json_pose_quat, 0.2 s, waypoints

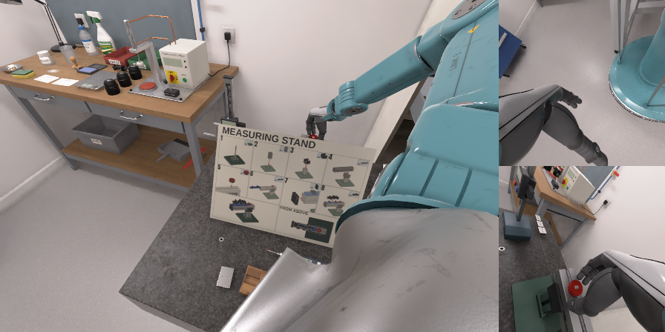R 335 -671 1007, 0 -2 -100, 83 -56 1, 39, tips 15 20 124, 22 73 125, 4 73 125. L 9 325 582, -47 0 -88, -88 0 47, 96, tips 15 12 123, 21 -106 124, 4 -106 125. Base. Head -48 45. Camera 89 -61 1477, 47 -53 -71, -74 -67 0
{"right": {"position": [0.335, -0.671, 1.007], "rotation": [0.006, 0.884, 0.466, -0.006], "gripper": 0.039, "thumb": [0.015, 0.020, 0.124], "index": [0.022, 0.073, 0.125], "middle": [0.004, 0.073, 0.125]}, "left": {"position": [0.009, 0.325, 0.582], "rotation": [0.170, 0.686, -0.686, -0.172], "gripper": 0.096, "thumb": [0.015, 0.012, 0.123], "index": [0.021, -0.106, 0.124], "middle": [0.004, -0.106, 0.125]}, "base": [0.000, 0.000, 0.000], "head": [-0.839, 0.785]}

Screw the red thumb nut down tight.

{"right": {"position": [0.337, -0.671, 1.008], "rotation": [0.007, 0.790, 0.613, -0.005], "middle": [0.004, 0.074, 0.125]}, "head": [-0.841, 0.787]}
